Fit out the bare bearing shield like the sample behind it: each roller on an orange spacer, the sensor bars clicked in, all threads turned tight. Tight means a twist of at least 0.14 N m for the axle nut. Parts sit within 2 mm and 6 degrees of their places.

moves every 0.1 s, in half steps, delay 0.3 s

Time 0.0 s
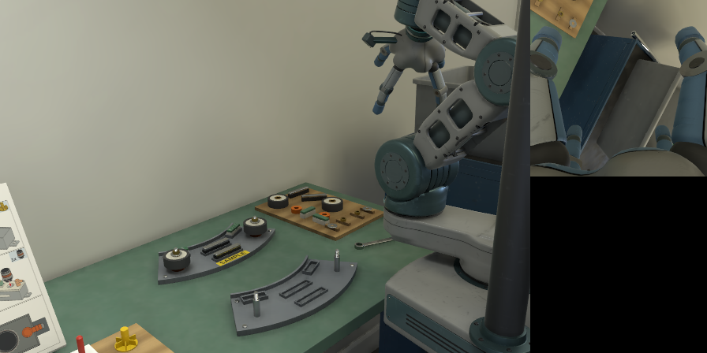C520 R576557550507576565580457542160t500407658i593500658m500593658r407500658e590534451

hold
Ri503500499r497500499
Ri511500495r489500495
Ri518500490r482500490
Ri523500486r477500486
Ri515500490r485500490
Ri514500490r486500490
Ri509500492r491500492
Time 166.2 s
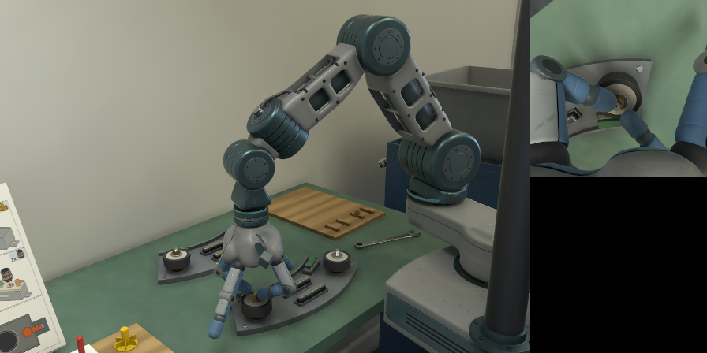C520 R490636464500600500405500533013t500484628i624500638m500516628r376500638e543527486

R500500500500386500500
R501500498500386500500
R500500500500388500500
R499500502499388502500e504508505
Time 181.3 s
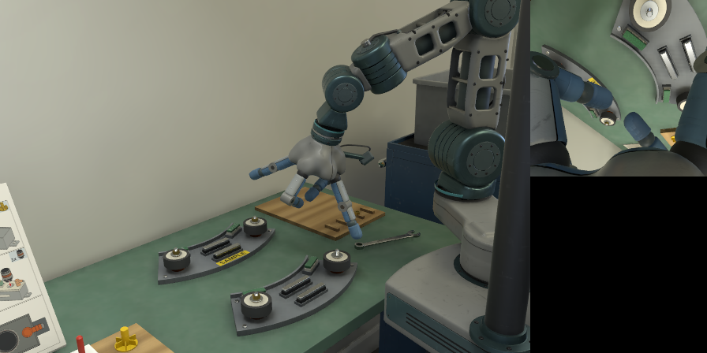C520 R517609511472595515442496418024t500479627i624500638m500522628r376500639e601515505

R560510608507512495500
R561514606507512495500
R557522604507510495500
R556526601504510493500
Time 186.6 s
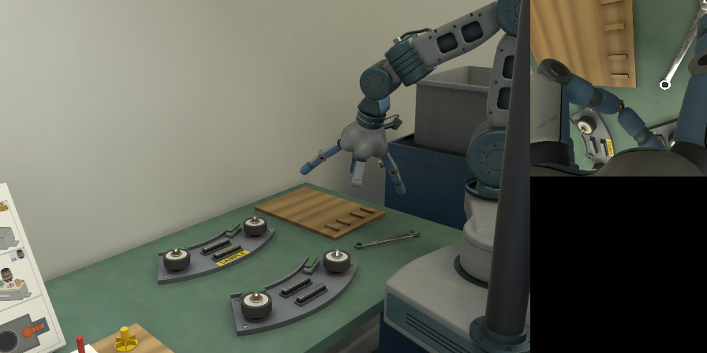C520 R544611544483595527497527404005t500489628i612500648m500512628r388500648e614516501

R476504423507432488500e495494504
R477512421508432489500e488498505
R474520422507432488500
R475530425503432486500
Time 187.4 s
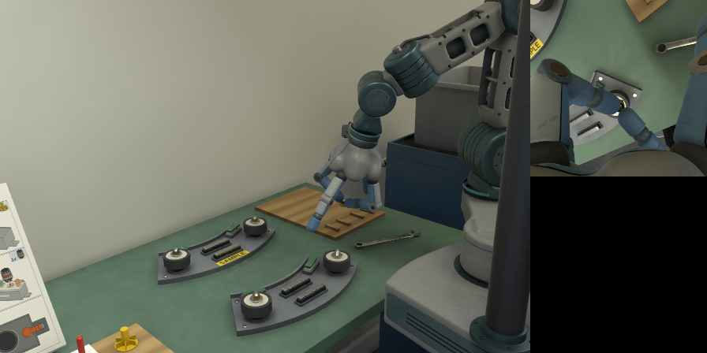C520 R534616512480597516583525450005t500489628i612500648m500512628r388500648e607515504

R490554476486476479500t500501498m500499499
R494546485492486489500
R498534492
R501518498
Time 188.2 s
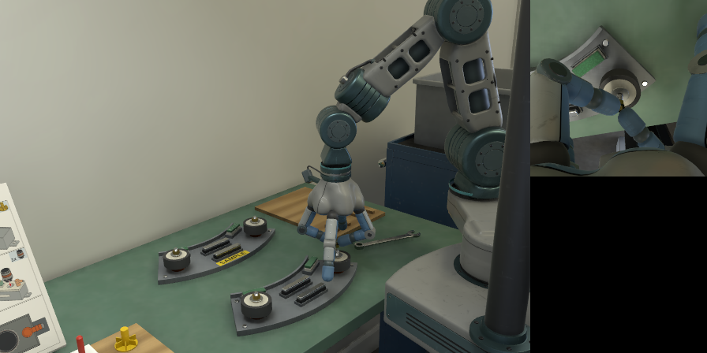C520 R531631502501600500597499475005t500489626i612500648m500513628r388500648e584518504

R500502500
R502504501
R502508501499498502500
R500510500
R500510500500500500500
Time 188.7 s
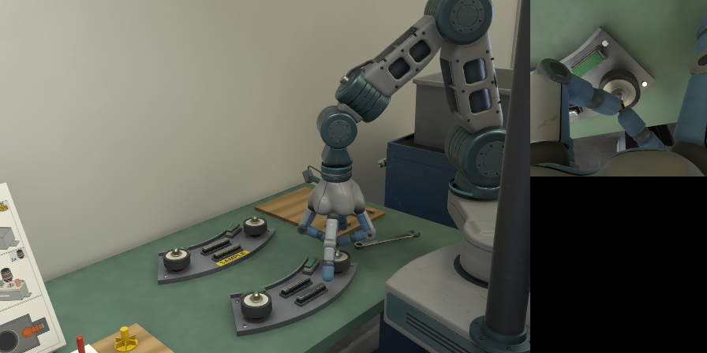C520 R531632502500600500597500475005t500489626i612500648m500513628r388500648e584518504

R500508500
R500498500
hold
hold
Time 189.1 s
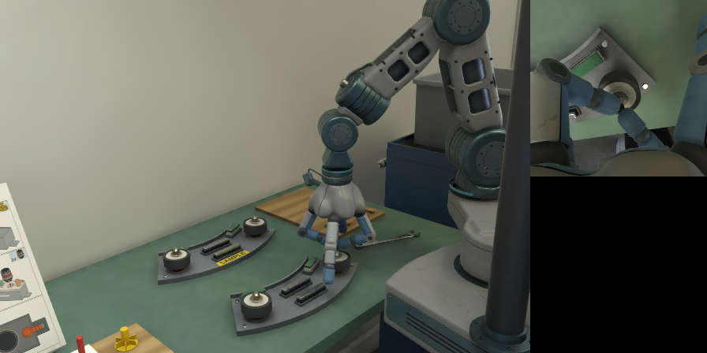C520 R531633502500600500597500475005t500488627i612500648m500512626r388500648e582518504

hold
hold
hold
R500496500
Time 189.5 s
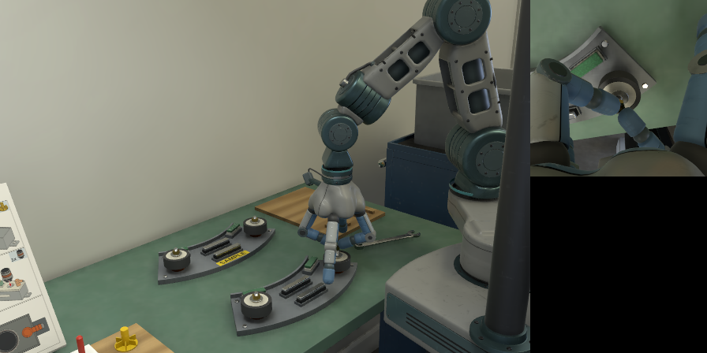C520 R531633502500600500597500475005t500489626i612500648m500513627r388500648e583518504

R500492500
R500492500
hold
hold
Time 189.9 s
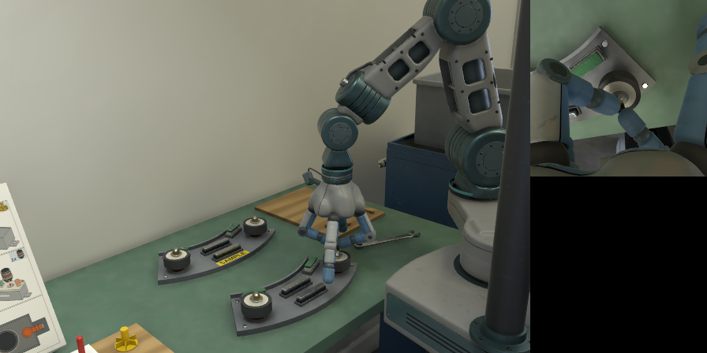C520 R531632502500600500597500475005t500489626i612500648m500513628r388500648e584518504

hold
Rt500501500m500498498
R501504498
R501506498
R501508498
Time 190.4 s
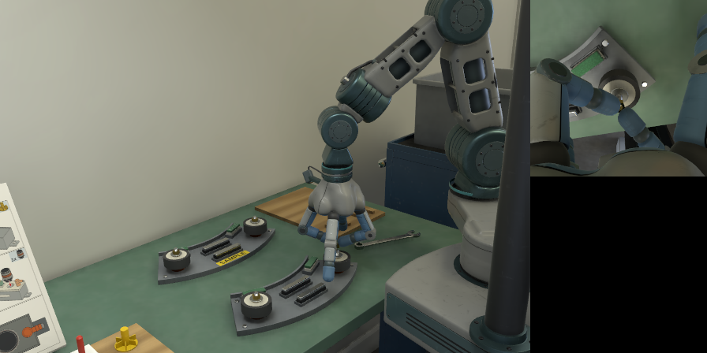C520 R531632502500600500597500475005t500489626i612500648m500513628r388500648e584518504

R502508501
R502510501
R500510500
R500508500
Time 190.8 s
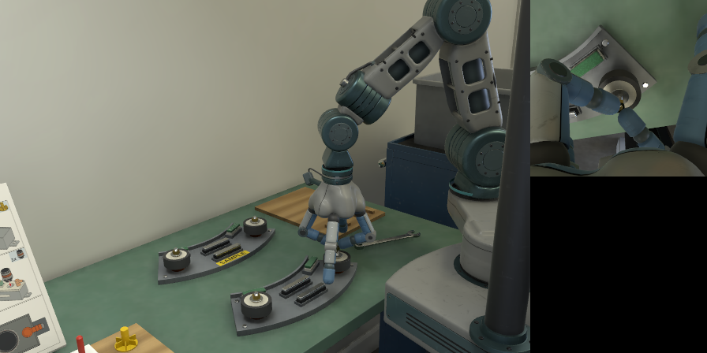C520 R531633502500600500597500475005t500489627i612500648m500513627r388500648e583518504

R500506500502500501500
R500500500500500500500
hold
hold
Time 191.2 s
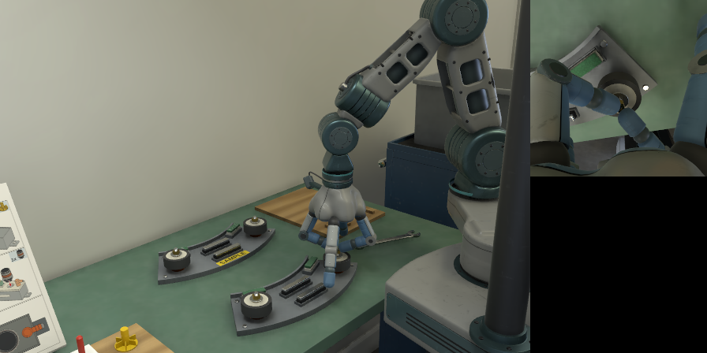C520 R531635502500600500597500475005t500489627i612500648m500513627r388500648e582518504

Rm500498499
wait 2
R498500499502550501500
R498500499502598501500
R498500499500620500500
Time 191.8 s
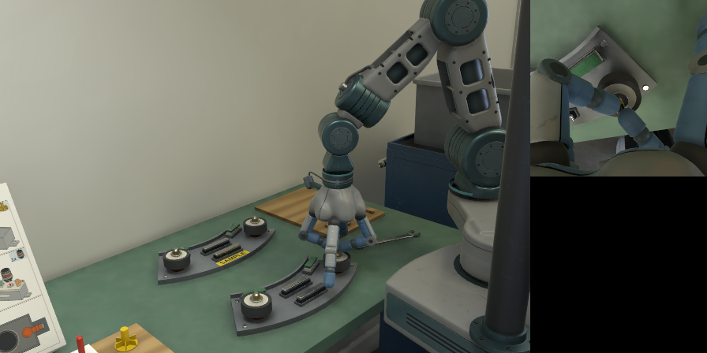C520 R531635502500600500597500475005t500489627i612500648m500513627r388500648e582518504

R497500501499622502500
R497500501499622502500
R497500501500622500500
R497500501500622500500
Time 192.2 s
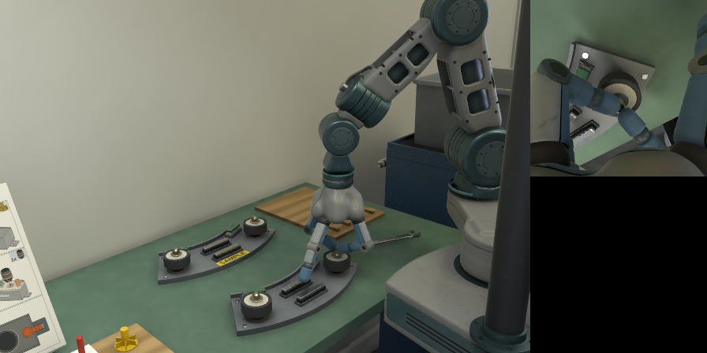C520 R531635502500600501560500420005t500489627i612500648m500513627r388500648e582518504

R497500501499620502500
R500500500499620502500
R500500500497620501500e507506499
R500500500498622499500
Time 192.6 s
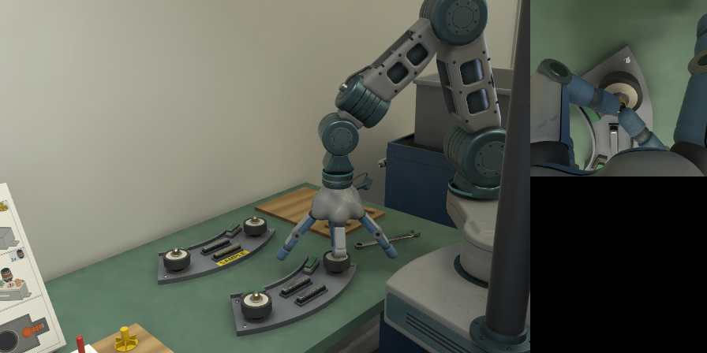C520 R531635502500600501475501403005t500489627i612500648m500513627r388500648e582518504

R500500500500622500500
R498500499500620500500
R498500499499620502500
R498500499499620502500
